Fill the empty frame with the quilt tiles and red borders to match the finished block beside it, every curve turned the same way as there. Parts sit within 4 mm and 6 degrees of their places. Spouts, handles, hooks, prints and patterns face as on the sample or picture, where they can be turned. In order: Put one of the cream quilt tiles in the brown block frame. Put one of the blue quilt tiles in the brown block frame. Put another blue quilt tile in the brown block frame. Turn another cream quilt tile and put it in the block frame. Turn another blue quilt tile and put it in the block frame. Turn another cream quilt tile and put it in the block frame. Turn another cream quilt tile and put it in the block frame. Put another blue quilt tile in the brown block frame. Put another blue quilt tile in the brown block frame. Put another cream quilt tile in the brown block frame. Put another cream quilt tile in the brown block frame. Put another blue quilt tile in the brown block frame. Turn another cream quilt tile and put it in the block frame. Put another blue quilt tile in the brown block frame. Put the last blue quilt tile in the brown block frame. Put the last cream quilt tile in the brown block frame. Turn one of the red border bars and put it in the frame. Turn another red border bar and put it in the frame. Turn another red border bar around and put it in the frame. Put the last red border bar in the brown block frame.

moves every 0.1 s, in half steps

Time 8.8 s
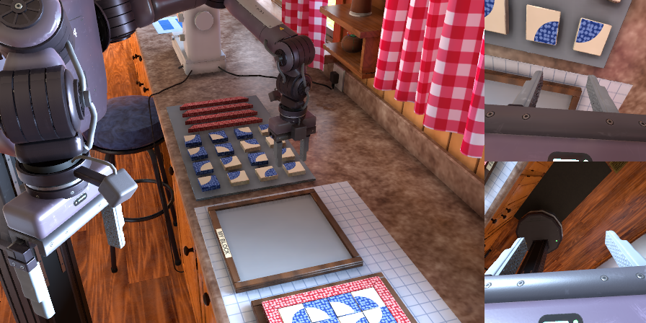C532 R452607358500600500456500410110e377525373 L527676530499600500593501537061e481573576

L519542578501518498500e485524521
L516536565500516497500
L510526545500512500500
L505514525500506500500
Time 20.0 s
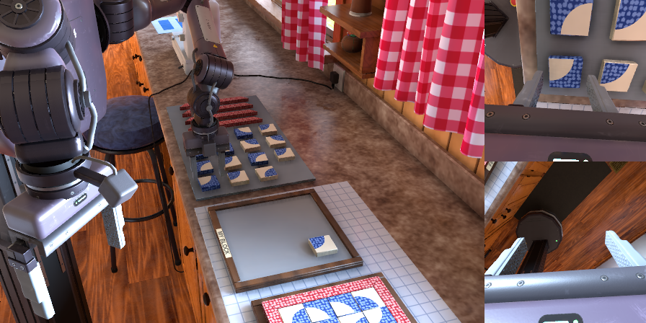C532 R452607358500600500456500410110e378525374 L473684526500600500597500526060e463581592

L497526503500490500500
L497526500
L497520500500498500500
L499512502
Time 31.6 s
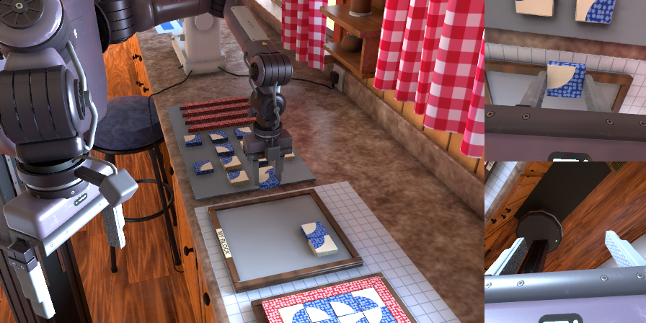C532 R452607358500600500456500410110e378525374 L513679509500600500596500529049e484578573

L567500426
L567506426
L562512429498502499500
L554518438
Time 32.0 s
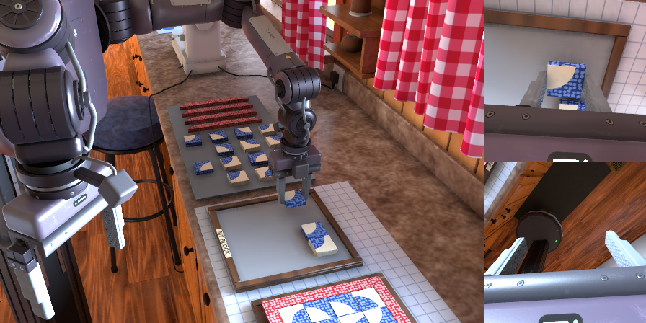C532 R452607358500600500456500410110e377525374 L527681493499600500596501527049e494579554

L542518452
L527514471
L514508486
hold
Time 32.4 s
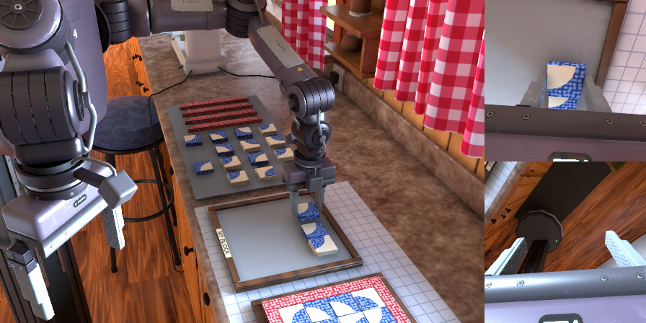C532 R452607358500600500456500410110e377525374 L533684487500600500596500527049e497582544

hold
hold
hold
L497510500
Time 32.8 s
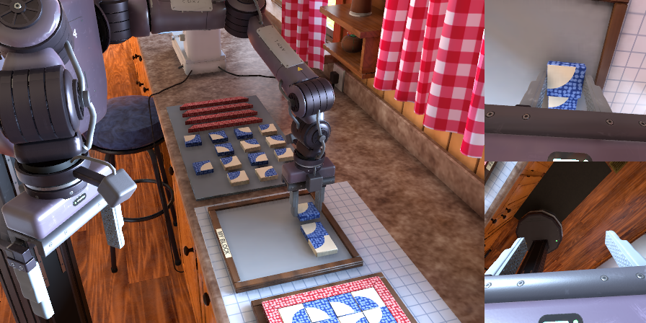C532 R452607358500600500456500410110e377525374 L533684487500600499596500527049e497582544

L497520500e504506483
L499520502
L500514500
L497510500
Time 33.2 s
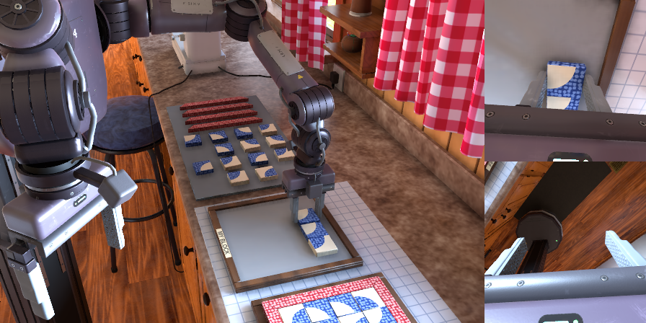C532 R452607358500600500456500410110e377525374 L533689486500600500596500527049e497583542

L497504500
L497500500
hold
hold
L497498500500500500511
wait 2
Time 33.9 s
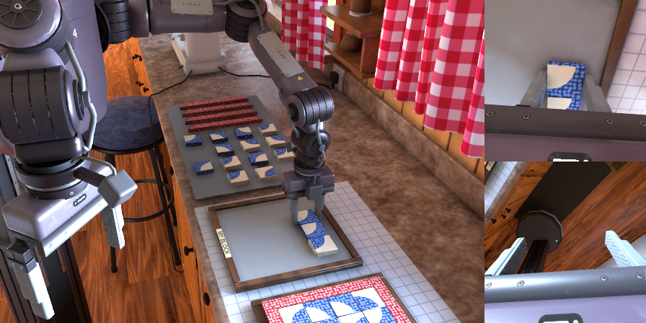C532 R452607358500600500456500410110e377525374 L533689486500600500596500527049e497583541

hold
hold
hold
L497494503
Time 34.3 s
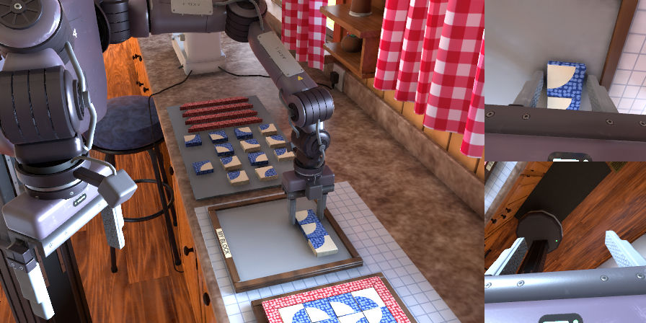C532 R452607358500600500456500410110e377525374 L533689486500600500596500527060e497583541

L497484503500502500500
L498472512500504500500
L494464526500510500500
L490462546500518500500
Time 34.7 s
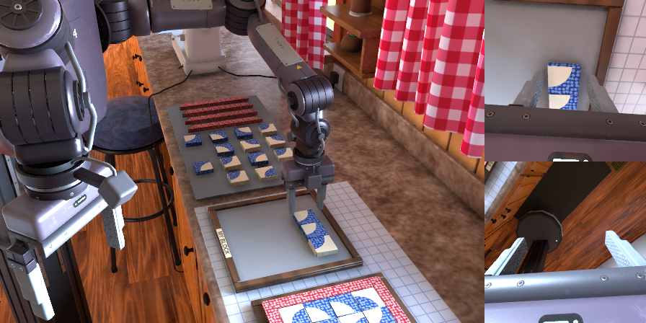C532 R452607358500600500456500410110e377525374 L533683490500600500598500521060e497581545

L486468567500526500500
L485480581500532500500
L483492590500536500500
L483498592500536500500
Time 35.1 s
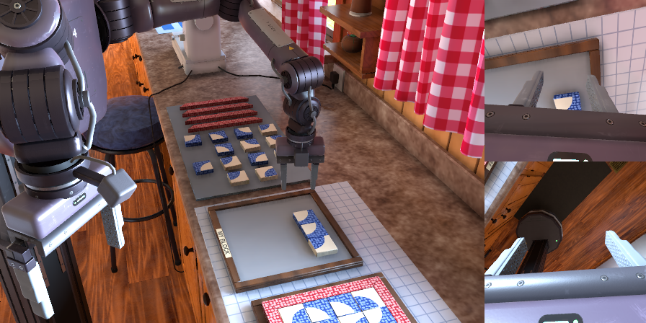C532 R452607358500600500456500410110e377525374 L529679508500600500600500496060e491577560

L484498591500536500500e466490560
L483500592500538500500e463488557
L483500590500538500500
L483498590501536498500
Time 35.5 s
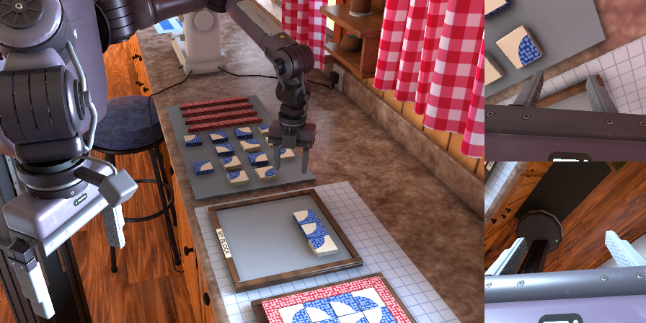C532 R452607358500600500456500410110e377525374 L526680528500600499595500468060e482575575

L481498591503536500500
L483498592502538501500
L483498590500538500500
L483500590500538500500
